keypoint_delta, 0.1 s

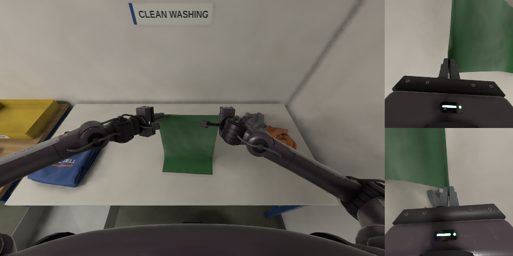R 130 479 439, 0 56 83, 0 -83 56, 3. L -138 479 439, 42 50 76, 0 83 -55, 4. Base. Head 0 52. Camera 1640, 0 79 61, 100 0 0

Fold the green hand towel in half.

R500500486501505498501497503 L500500486500496503500503498 B512499500 E499500
